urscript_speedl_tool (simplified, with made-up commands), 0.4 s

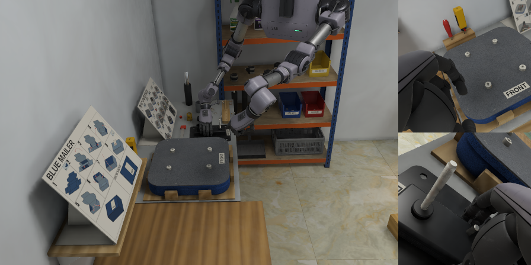R -19 1122 1829, 0 100 0, -1 0 -100, 57, tips 15 10 124, 24 83 126, 5 82 125, -14 83 122, -35 79 109. L 126 803 1285, 13 95 30, 99 -10 -11, 20, tips 16 -22 108, 23 -71 110, 5 -43 74, -11 -40 66, -27 -38 60. Base. Camera 1143, -4 52 85, 100 7 0

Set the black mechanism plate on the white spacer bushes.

right: speedl(in_tool([0.000, -0.001, 0.001, 0.00, 0.00, 0.00]), a=5)
right: rq_move(153)
right: set_thumb([0.001, 0.037, -0.006])
right: set_index([-0.003, -0.027, -0.002])
right: set_middle([0.000, -0.015, -0.002])
right: set_ring([0.001, -0.013, 0.000])
right: set_little([-0.003, 0.010, 0.002])
left: speedl(in_tool([0.000, 0.000, 0.000, 0.00, 0.00, 0.00]), a=5)
left: rq_move(203)
left: set_thumb([0.000, 0.000, 0.000])
left: set_index([0.000, 0.000, 0.000])
left: set_middle([0.000, 0.000, 0.000])
left: set_ring([0.000, 0.000, 0.000])
left: set_little([0.000, 0.000, 0.000])
set_base([0.000, 0.000, 0.000])
